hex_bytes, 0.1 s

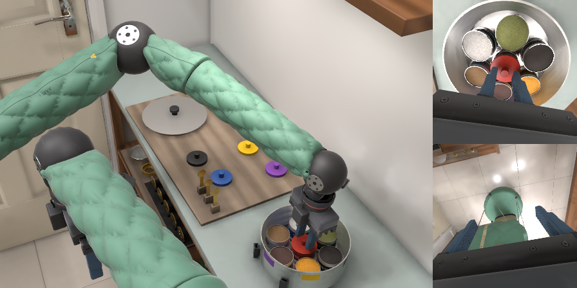R -223 715 586, 0 100 0, 45 0 -89, 110. L 207 906 770, -7 100 3, 46 6 -89, 28. Base. Camera 975, 0 63 77, 100 -1 0

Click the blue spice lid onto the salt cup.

8008008008008008000007E479473A7FB80E800BDD800800800
